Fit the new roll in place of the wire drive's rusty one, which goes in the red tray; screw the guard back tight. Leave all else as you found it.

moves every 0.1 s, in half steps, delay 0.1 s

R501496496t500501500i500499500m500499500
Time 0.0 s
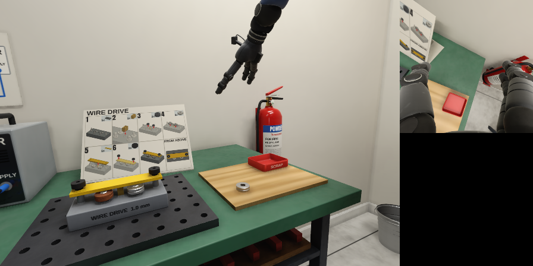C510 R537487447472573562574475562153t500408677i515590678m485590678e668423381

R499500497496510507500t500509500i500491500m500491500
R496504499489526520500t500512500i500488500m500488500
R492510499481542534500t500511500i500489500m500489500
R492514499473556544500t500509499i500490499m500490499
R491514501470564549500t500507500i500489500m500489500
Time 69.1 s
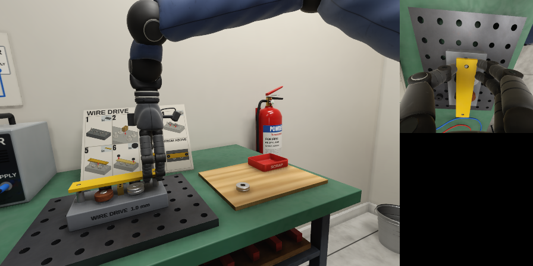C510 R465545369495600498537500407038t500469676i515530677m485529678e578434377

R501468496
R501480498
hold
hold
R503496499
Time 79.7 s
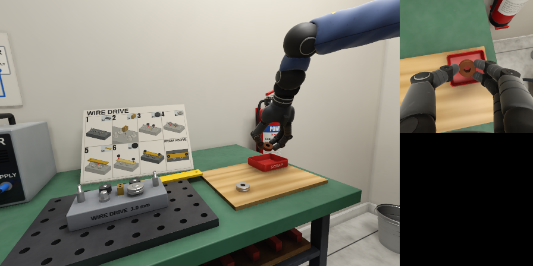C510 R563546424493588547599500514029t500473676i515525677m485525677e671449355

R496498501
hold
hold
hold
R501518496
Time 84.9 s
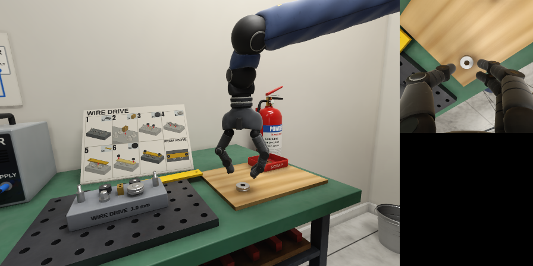C510 R529553382500600500593500464046t500465676i515533678m485534678e635440372

R501536498
R501530498
R501522496t500503500i500497500m500497500
R501510496t500511500i500489500m500489500
Rm500489500
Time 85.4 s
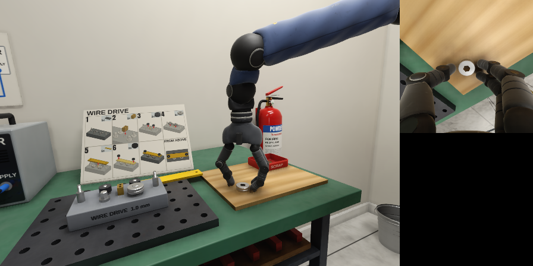C510 R529563382500600500593500463045t500465676i515533678m485533678e634445376

Rt500511500i500490500m500489500
Rt500503499i500499499m500499499
Rt500512495i500492497m500492497
Rt500521491i500485494m500485494
Rt500521491i500484494m500484494
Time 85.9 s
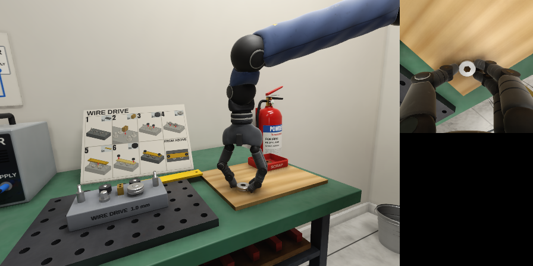C510 R529563382500600500593500463032t500473677i515526678m485527678e634445376

Rt500523491i500481494m500481494
hold
Rm500481494
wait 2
R501474498
R501448496503500503500
R504418495516500509500
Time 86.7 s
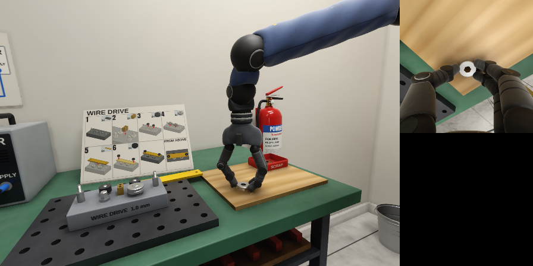C510 R529562382500600500593500463029t500474676i515525678m485526678e634444375

R501398492531500516500
R483394486538500520500
R462408480539500523500
R429440473536500526500
R402468466533498529500
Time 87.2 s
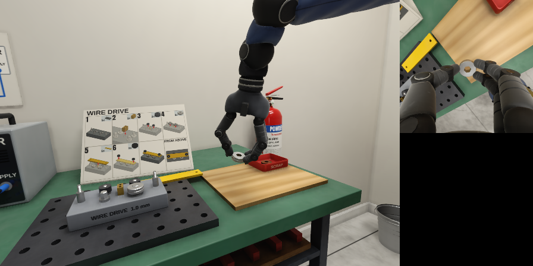C510 R524537380485595526591523466029t500474676i515525678m485526678e644434363

R386488463519496527500e430492528
R382496462508496521500
R382496462499496516500
R384498463492496512500
R393498468488496505500e404526551
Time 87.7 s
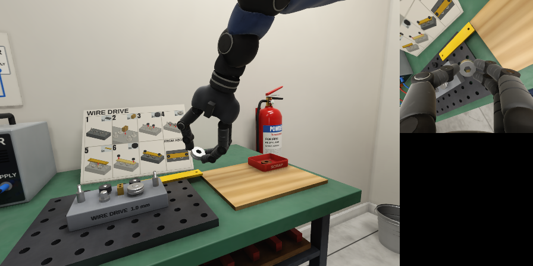C510 R494533371466585539585546473029t500474676i515525678m485526678e623429367

R402496471485496500500e407530548
R408496473482498496500
R414494473480498489500
R418494474478498484500
R419494478476498482500
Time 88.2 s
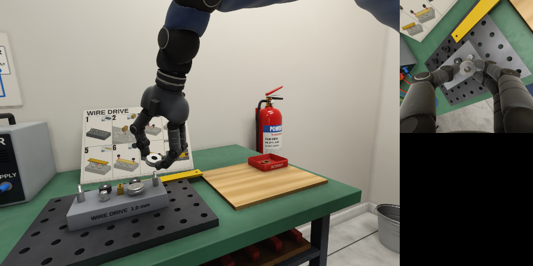C510 R468533362468591527586539469029t500474676i515525678m485526678e595427372

R422496481478498478500
R424496482479498474500
R426506481479500474500
R433522481479500474500
R448536485484500478500e390522488
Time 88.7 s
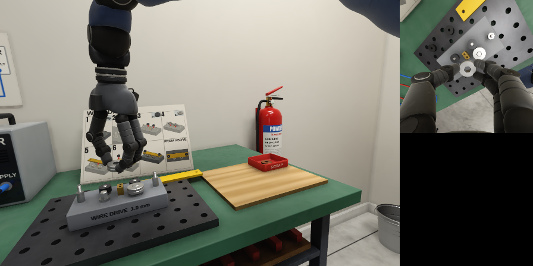C510 R447534356490599507592512464029t500474676i515525678m485526678e563420363

R475544492e437542520
R499536497e480546538
R507514498
R503498497
hold
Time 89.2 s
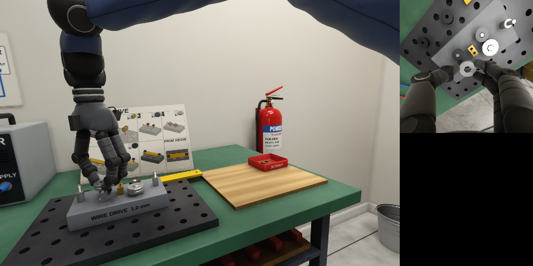C510 R440543355500600500593500463029t500474676i515525678m485526678e549427364

hold
R499508497500502500500e491518514
R499516497500504500500e488530524
R499522497e488534525
R501520498500502500500e490532524
